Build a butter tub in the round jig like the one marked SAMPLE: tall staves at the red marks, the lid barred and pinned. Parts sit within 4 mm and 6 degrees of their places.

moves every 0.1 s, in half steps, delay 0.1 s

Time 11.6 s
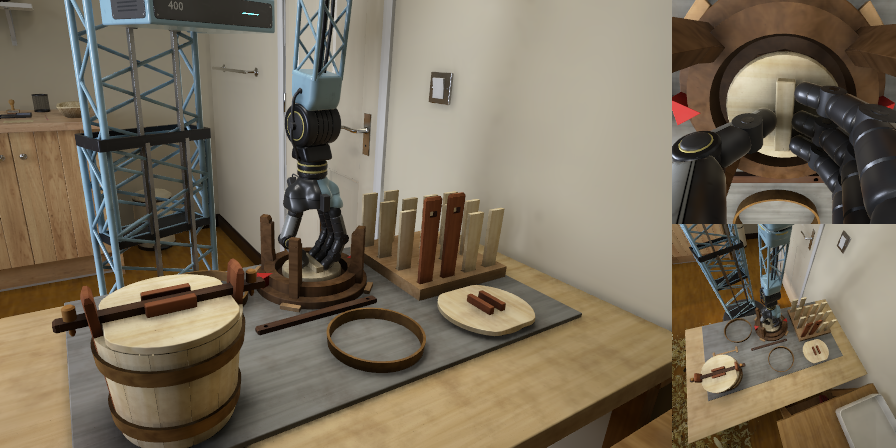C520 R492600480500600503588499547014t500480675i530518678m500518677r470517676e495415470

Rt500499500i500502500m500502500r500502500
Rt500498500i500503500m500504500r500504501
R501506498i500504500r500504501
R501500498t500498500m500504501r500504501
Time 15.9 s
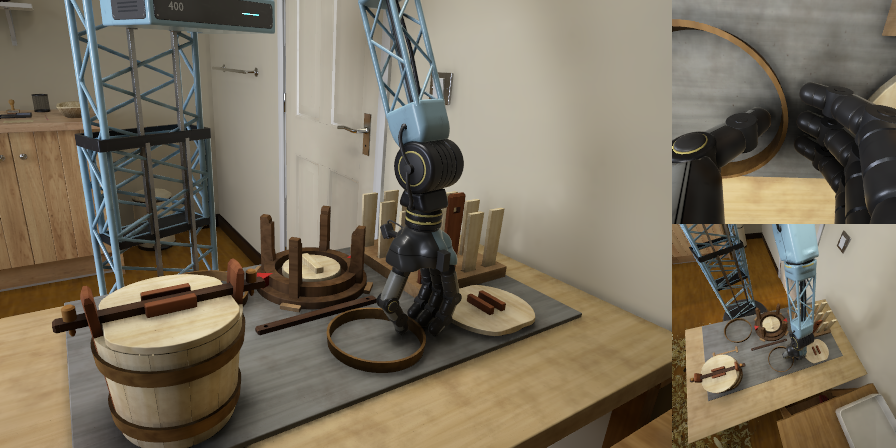C520 R540609434500600501587500549025t500475675i530523678m500523678r470523678e501438474

Rt500504500i500496500m500496500r500496500
Rt500504500i500496500m500496500r500496500
Rt500504500m500496500r500496500
Rt500504500i500496500m500496500r500496500
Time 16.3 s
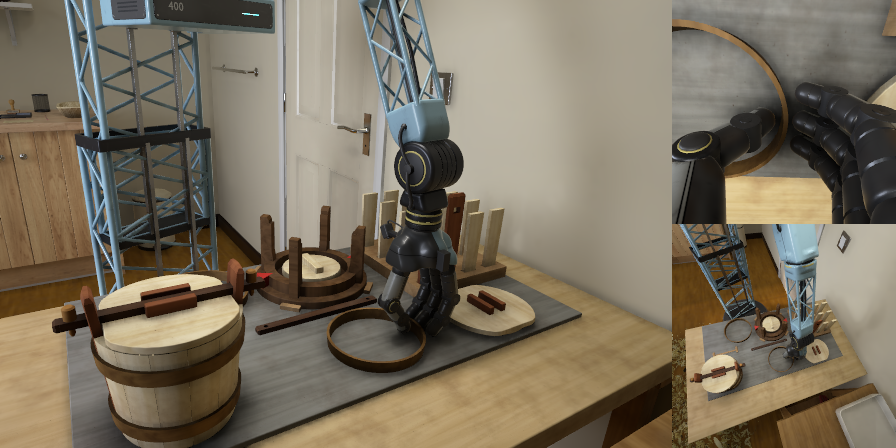C520 R540609434500600501587500549016t500479675i530518678m500518678r470518678e501438474

Rt500504500i500496500m500496500r500496500
Rt500504500m500496500r500496500
Rt500504500i500496500m500496500r500496500
Rt500504500i500496500m500496500r500495500
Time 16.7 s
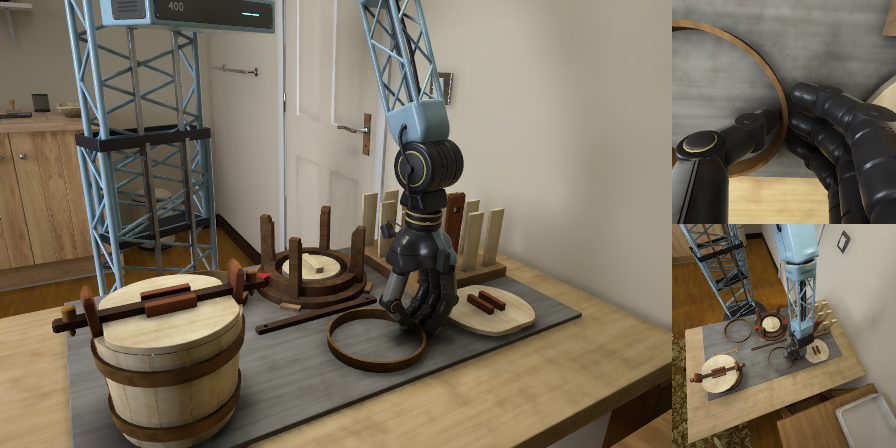C520 R540609434500600501587500549007t500484675i530514678m500514678r470513678e501438474

Rt500504500m500496500r500495500
Rt500504500i500496500m500496500r500496500
Rt500499500i500496500m500501500
Rt500502499i500499500m500498499
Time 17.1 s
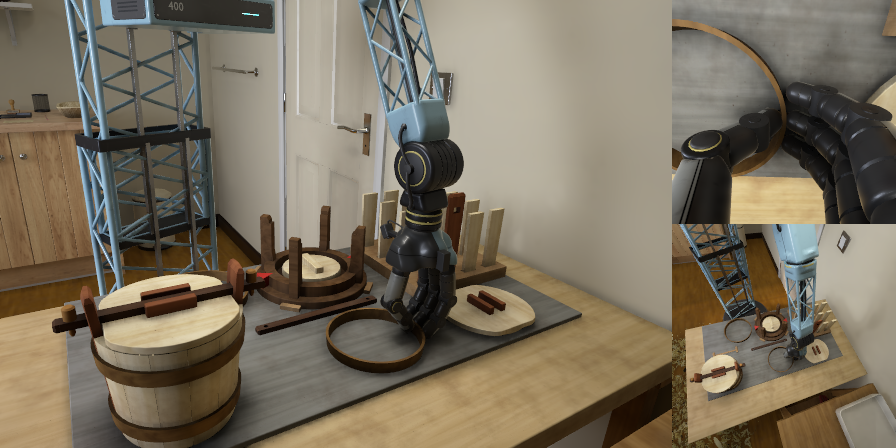C520 R540609434500600501587500549002t500487676i530511678m500511678r470509678e501438474

Rt500509496i500497498m500494497r500496498
Rt500516492i500495497m500490496r500493496
Rt500518492i500493497m500489496r500492496
R500492500
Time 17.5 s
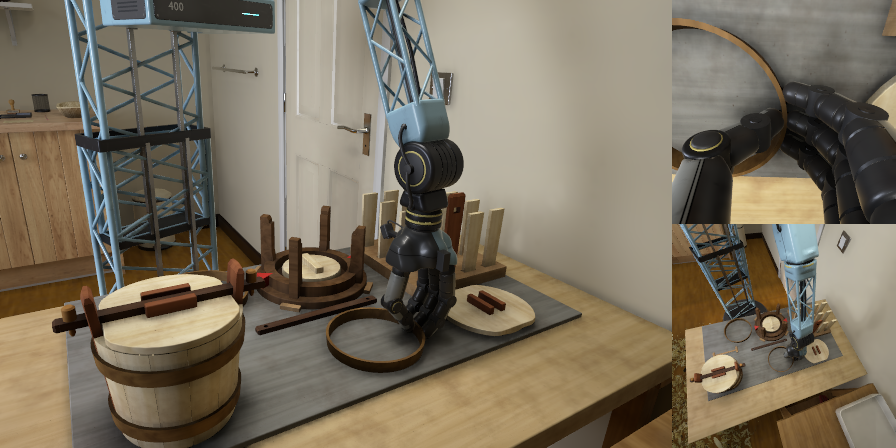C520 R540609434500600501587500549000t500489675i530507676m500511678r470506677e501438474

R500480500t500515493m500488496
R500462500m500488495
R500446500i500494497
R497426503
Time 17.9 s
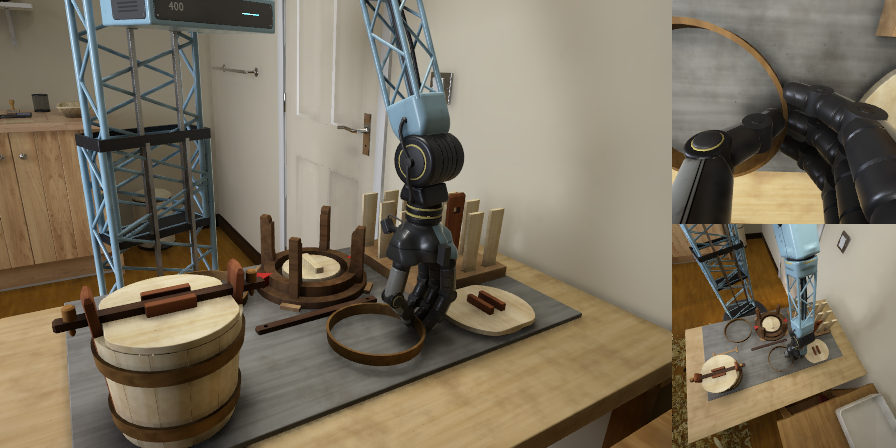C520 R540606434500600501587500549000t500490675i530507677m500511678r470505677e501434474

R493404512
R485392529
R473394551
R460408571
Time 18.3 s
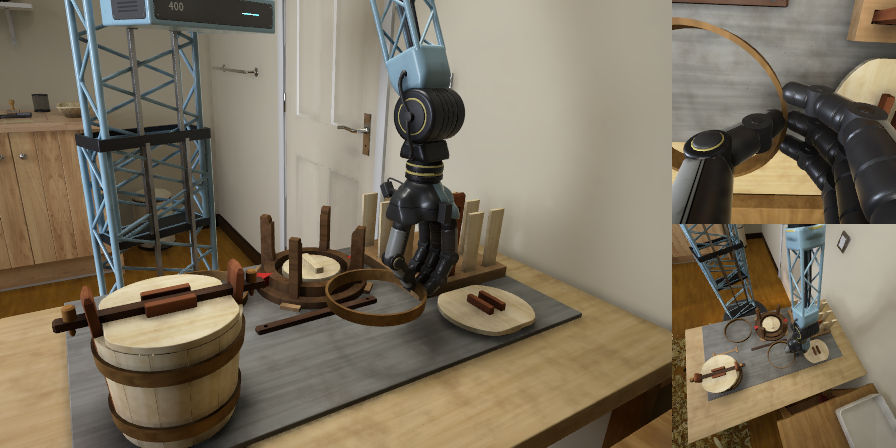C520 R539586437500600500587499549000t500490675i530507676m500511678r470505677e500415476

R454424588e494400545
R447442600e497414549
R443458607e498430546
R442472612e499442542
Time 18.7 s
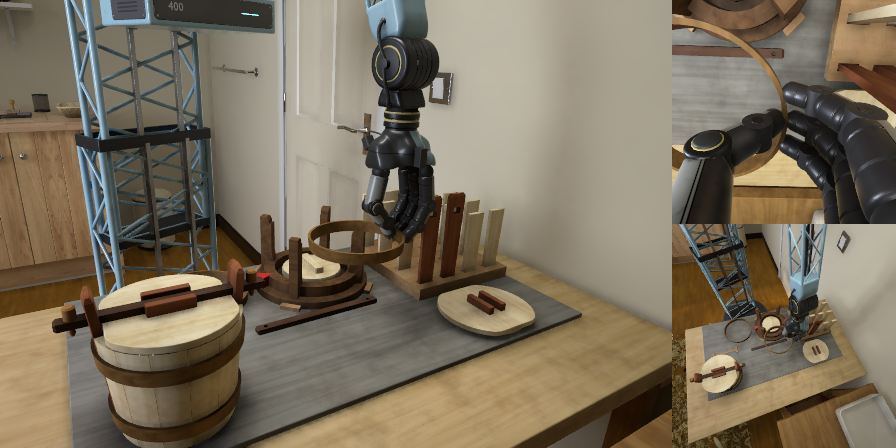C520 R529570454501600500587499549000t500490675i530506676m500511678r470505677e498394484

R440482612e501456539
R441488610e504464538
R446490602
R457500585
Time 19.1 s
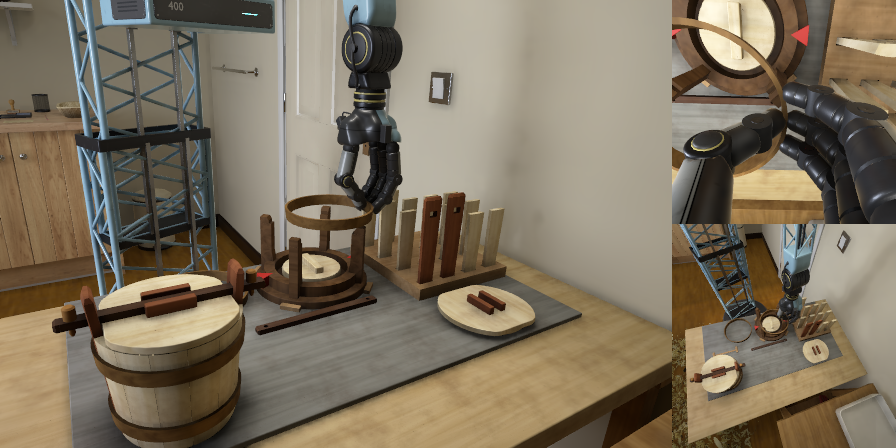C520 R519566474500600500587500549000t500490675i530506676m500511678r470505677e497383493

R471520558
R483532530
R493534510502500501500
R498524501
